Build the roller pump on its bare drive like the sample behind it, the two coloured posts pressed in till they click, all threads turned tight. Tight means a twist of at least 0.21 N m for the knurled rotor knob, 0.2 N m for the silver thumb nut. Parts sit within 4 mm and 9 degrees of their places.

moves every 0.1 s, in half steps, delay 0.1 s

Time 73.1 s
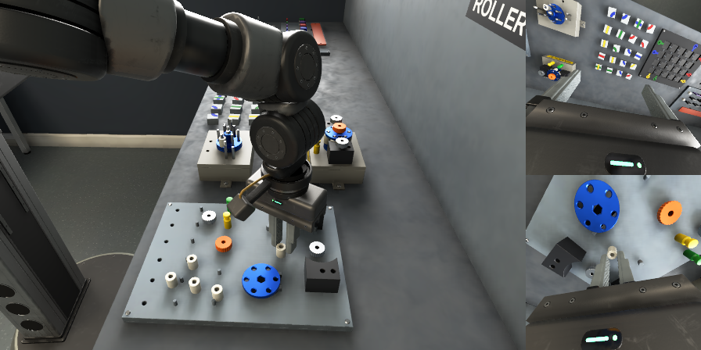C538 R507609340500600500416500554016e461510310 L497532467500600500496500600110e438458491

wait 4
R498480502
R496458509
R490434531
R483426558
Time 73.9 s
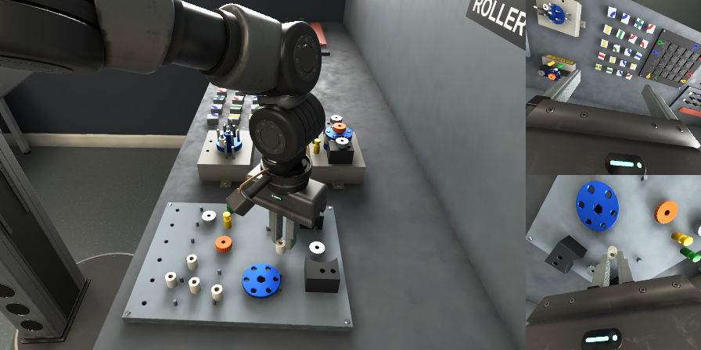C538 R507605340500600500416500555015e460508310 L497532467500600500496500600110e438458491

R474430583e503450535
R471440596
R467452606
R467462610
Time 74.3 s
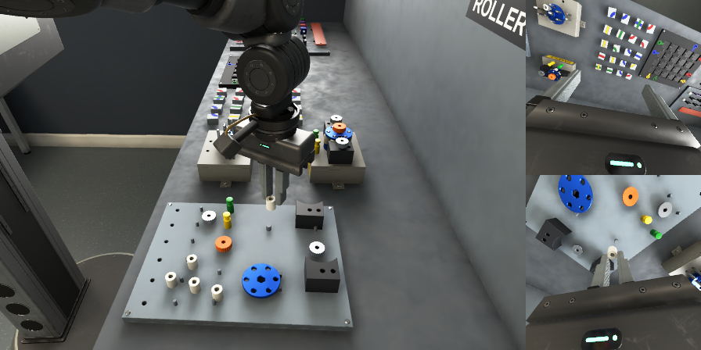C538 R503593352500600500416500555015e461499315 L496532467500600500496500600110e438458491

R464472611
R466480612
R463486615e508490585
R463490615
